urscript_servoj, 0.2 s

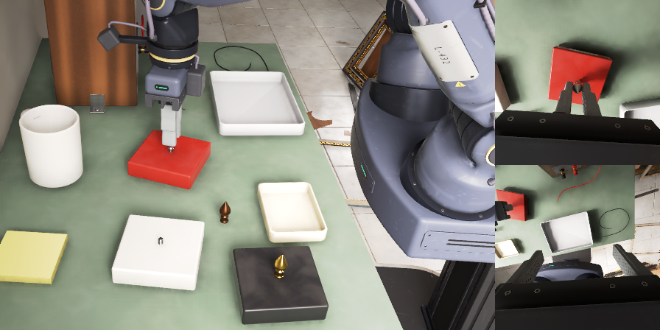R joints -28 20 3 70 -18 100 29, 434 -112 1115, 0 0 -100, 0 -100 0, 110. L joints 5 39 26 89 -39 66 -151, 507 136 859, 0 -1 -100, -14 -99 1, 15. Torso joints 418. Camera 432 850 1320, -5 -81 -58, -100 0 9
servoj([-0.4845, 0.3469, 0.0489, 1.2245, -0.3225, 1.7451, 0.5039]) # right
rq_move(0) # right
servoj([0.0868, 0.6891, 0.4566, 1.5567, -0.6813, 1.1577, -2.6415]) # left
rq_move(221) # left
set_torso([0.418])

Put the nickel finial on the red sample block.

servoj([-0.4838, 0.3474, 0.0487, 1.2250, -0.3225, 1.7442, 0.5034]) # right
servoj([0.0856, 0.6910, 0.4566, 1.5538, -0.6809, 1.1601, -2.6450]) # left
rq_move(195) # left
